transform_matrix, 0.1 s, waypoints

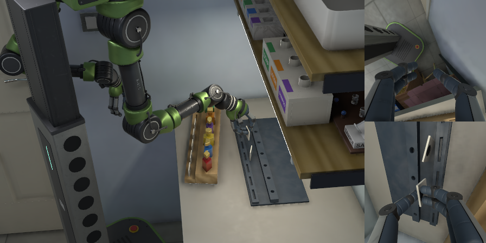R 559 -205 880, 29 -13 -95, -87 38 -31, 0, tips 0 -17 146, 12 -1 141, -12 -1 140. L 213 219 897, 0 -1 -100, 87 50 0, 31, tips 0 25 146, 12 -23 147, -12 -24 147. Base. Camera -478 -1453 2108, 41 70 -59, 84 -54 -5
right matrix: -0.397 -0.872 0.286 0.559 -0.918 0.376 -0.128 -0.205 0.004 -0.313 -0.950 0.880; gripper: 0.000; thumb: 0.000 -0.017 0.146; index: 0.012 -0.001 0.141; middle: -0.012 -0.001 0.140
left matrix: -0.497 0.868 0.000 0.213 0.868 0.497 -0.007 0.219 -0.006 -0.003 -1.000 0.897; gripper: 0.031; thumb: 0.000 0.025 0.146; index: 0.012 -0.023 0.147; middle: -0.012 -0.024 0.147
base: 0.000 0.000 0.000

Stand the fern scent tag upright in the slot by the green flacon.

right matrix: -0.384 -0.876 0.293 0.553 -0.923 0.365 -0.118 -0.185 -0.003 -0.316 -0.949 0.935; thumb: 0.000 -0.009 0.143; index: 0.012 -0.008 0.136; middle: -0.012 -0.008 0.136
left matrix: -0.505 0.863 0.006 0.212 0.863 0.505 -0.006 0.219 -0.008 0.002 -1.000 0.896; gripper: 0.032; middle: -0.012 -0.023 0.147
